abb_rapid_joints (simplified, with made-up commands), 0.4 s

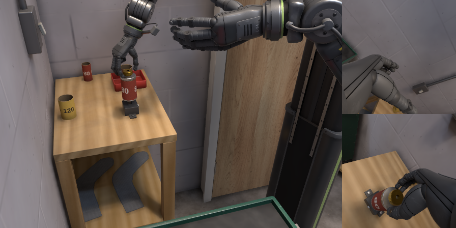R joints 78 84 -114 111 51 -35 44, 413 -395 1018, -15 -2 -99, 99 7 -15, 41, tips 12 12 104, 20 67 106, 5 66 105, -8 34 51, -18 33 47. L joints 17 26 -13 134 48 -57 102, 477 56 1326, 17 -99 2, -95 -16 28, 81, tips 13 10 103, 18 -89 104, 3 -89 105, -11 -90 102, -24 -88 86. Torso joints 934. Base. Camera 811 508 1474, -45 -71 -54, -85 53 0
T_ROB_R: MoveAbsJ [78.2,84.4,-113.7,111.4,50.8,-35.0,44.3], v10, fine, tool0;
T_ROB_R: g_MoveTo 41.5;
T_ROB_R: Set_thumb [12.1,12.2,104.5];
T_ROB_R: Set_index [20.2,66.6,105.6];
T_ROB_R: Set_middle [5.2,66.0,105.3];
T_ROB_R: Set_ring [-8.0,34.1,51.0];
T_ROB_R: Set_little [-18.0,32.9,47.2];
T_ROB_L: MoveAbsJ [17.3,26.1,-12.5,134.5,48.1,-56.8,102.0], v10, fine, tool0;
T_ROB_L: g_MoveTo 80.6;
T_ROB_L: Set_thumb [12.6,10.3,103.3];
T_ROB_L: Set_index [17.8,-89.0,104.3];
T_ROB_L: Set_middle [3.3,-89.5,105.3];
T_ROB_L: Set_ring [-10.6,-90.1,102.1];
T_ROB_L: Set_little [-23.7,-87.9,85.7];
Set_torso [933.5];
Set_base [0.0,0.0,0.0];

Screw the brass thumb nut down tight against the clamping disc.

T_ROB_R: MoveAbsJ [82.4,81.3,-116.0,98.4,109.0,-35.0,-50.5], v150, fine, tool0;
T_ROB_R: g_MoveTo 41.8;
T_ROB_R: Set_thumb [12.2,12.1,104.5];
T_ROB_R: Set_index [20.2,65.7,105.6];
T_ROB_R: Set_middle [5.2,65.8,105.2];
T_ROB_R: Set_ring [-8.0,33.0,54.0];
T_ROB_R: Set_little [-18.0,32.9,48.9];
T_ROB_L: MoveAbsJ [17.4,26.1,-12.5,134.5,48.1,-56.9,102.1], v10, fine, tool0;
Set_base [-0.1,-0.1,0.0];
